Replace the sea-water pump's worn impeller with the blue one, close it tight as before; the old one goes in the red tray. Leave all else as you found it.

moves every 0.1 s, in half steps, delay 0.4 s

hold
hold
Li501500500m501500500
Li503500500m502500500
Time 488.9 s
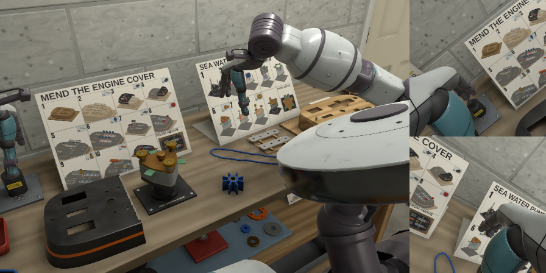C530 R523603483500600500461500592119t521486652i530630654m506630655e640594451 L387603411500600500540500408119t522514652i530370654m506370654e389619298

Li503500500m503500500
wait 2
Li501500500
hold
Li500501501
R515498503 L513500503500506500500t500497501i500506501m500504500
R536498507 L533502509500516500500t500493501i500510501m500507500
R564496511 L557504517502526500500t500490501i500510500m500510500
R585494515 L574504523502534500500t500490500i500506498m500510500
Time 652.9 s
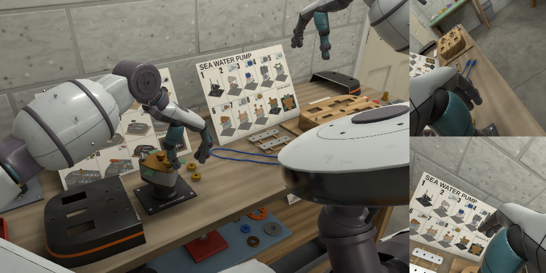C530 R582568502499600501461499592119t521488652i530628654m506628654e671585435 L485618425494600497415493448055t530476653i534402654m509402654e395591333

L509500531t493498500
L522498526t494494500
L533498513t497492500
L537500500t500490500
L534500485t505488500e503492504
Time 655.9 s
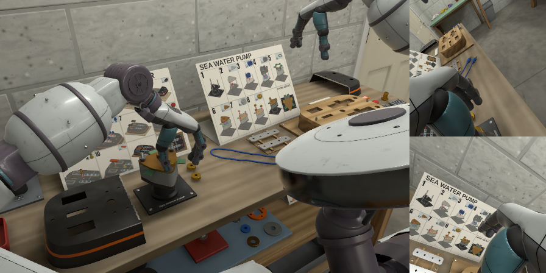C530 R581568502500600501461499592119t521488652i530628654m506628654e671585435 L481618426494600496415493448062t530484653i534402654m509402654e395592332

L500500502t496497500
L499500515t497496500
L500500529t498495500
L511502532t499494500
L522502528t500492500
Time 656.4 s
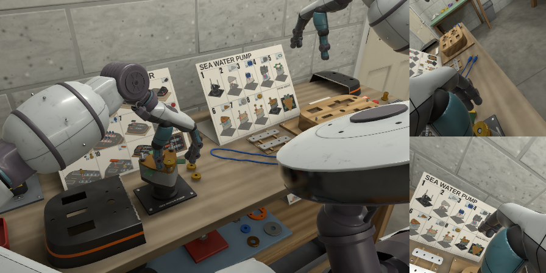C530 R582568503500600501461499592119t521488652i530628654m506628654e671585435 L481618427494600497415493448065t521487653i534402654m509402654e395592332

L532500514t503492500
L536498498t505492500
L533498481t507492500e502488502
L524500470t509496500
L508500461t512500500
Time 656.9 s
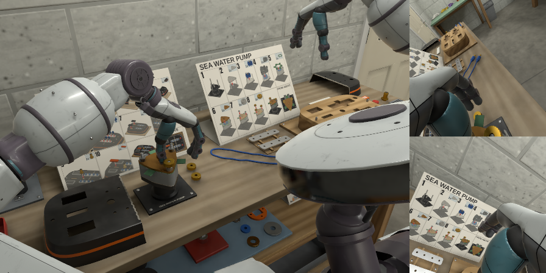C530 R582568503500600501461499592119t521488652i530628654m506628654e671585435 L484618434494600496415493448063t515485653i534402654m509402654e397592339

L490500463t511506501
L473502471t507510501
L466502483t502513501
L464502502t498513501
L466502513t495510501
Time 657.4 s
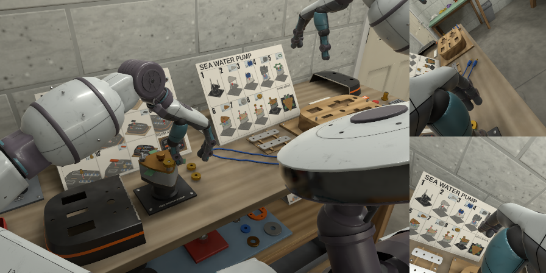C530 R582568503499600501461499592119t521488652i530628654m506628654e671585435 L489618428493600497415493448049t525471652i534402654m509402654e397591337

L468502505t493506500
L469500490500496498500t493502500e489500466
L472496481508472490500t497497500
L476492483515450485500t499495500
L487494488512462487500
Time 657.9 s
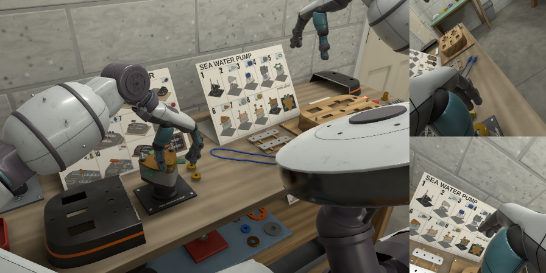C530 R582568503500600501461499592119t521488652i530628654m506628654e671585435 L480618427494600497415493448065t525487653i534402654m509402654e394593331

L497498496
hold
hold
L500500500500498500500
hold
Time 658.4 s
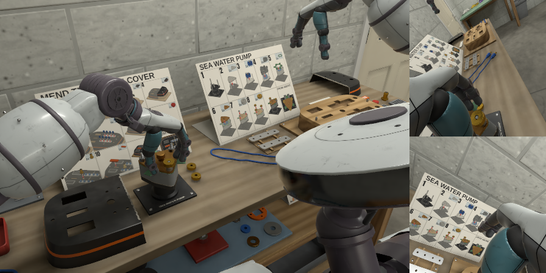C530 R582568502500600501461499592119t521488652i530628654m506628654e671585435 L475617423503600504431505428061t522483653i534402654m509402654e391594317

L500500498500500500500t499497500i500503500m500503500
L500500500t499493500i500507500m500507500
Lt500490500i500510500m500509500
Lt500489500i500511500m500510500
Lt500490500i500511500m500511500
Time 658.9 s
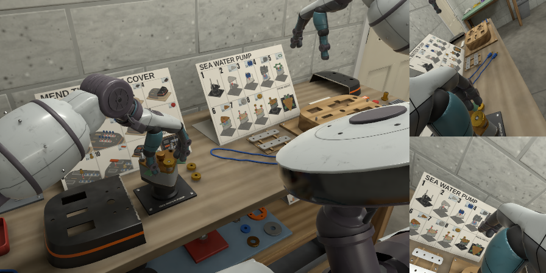C530 R582568502500600501461499592119t521488652i530628654m506628654e671585435 L475617424503600503431504428060t522482653i534402654m509402654e391594317

Lt500490500i500510500m500511500
Lt500490500i500510500m500511500
Lt500490500i500501500m499500500
Lt500498498i499501499m499502498
Lt501488495i499506497m499506496
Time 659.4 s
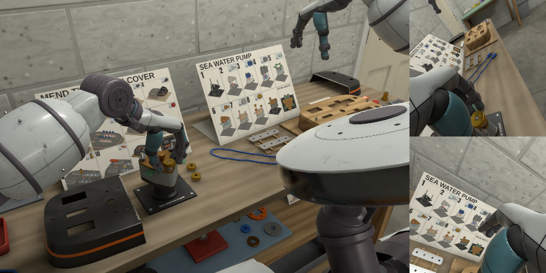C530 R582568503500600501461499592119t521488652i530628654m506628654e671585435 L475617424503600503431504428029t521467653i534418654m509418654e391594317

Lt502480492i498511496m500511495
Lt502485495i499510497m500509497
L500498500500512500500t501487496i499508498m500508498
L500498500500532500500
L498500500500546500500e506506529
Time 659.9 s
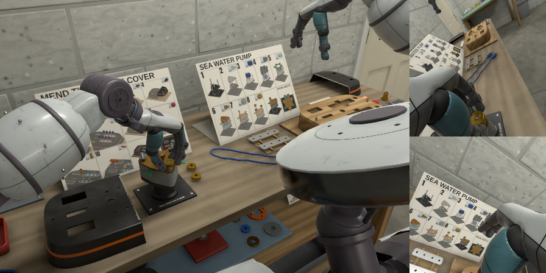C530 R582568503500600501461499592119t521488652i530628654m506628654e671585435 L475617424503600503431504428020t522461652i534421654m509421653e391594317

L498498500500550500500
L500500500500550500500t501485496i498509498m500508497
L500500498498552500500t500482494i498510497m500509496
L500498498498552500500
L500498498498550500500t501478493i499514496m499512495e515506552
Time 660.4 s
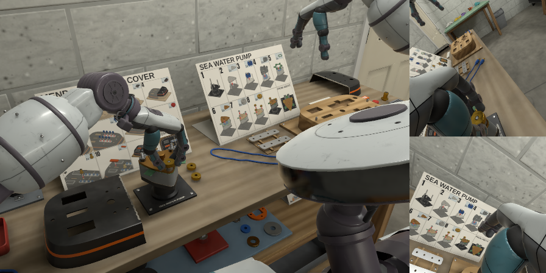C530 R582568503500600501461499592119t521488652i530628654m506628654e671584435 L475617424503600503413504451020t522461652i534421654m509421654e392596322

L500498498498550500500t501477492m499513495
L500498498498552500500t501476492i498514496e520502557
L500498498498552500500
L500498498500552502500
L500498498500544502500e520500545
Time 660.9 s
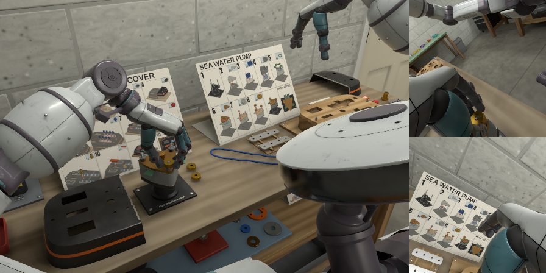C530 R582569503500600500461499592119t521488652i530628654m506628654e671585435 L475617424505600501400505497019t522461652i534422654m508422654e395600335

L500498498498530502500
L499498496498520502500
L499498496498518500500
L500500498500500500500
hold
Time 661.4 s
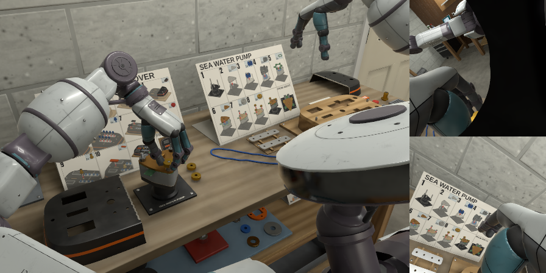C530 R582569503500600500461499592119t521488652i530628654m506628654e671585435 L475617424505600499407505537019t523461652i534422654m508423654e400601348

Lt498476492
hold
hold
Lt499477492m500511496
Lt499489497i499506498m500505498
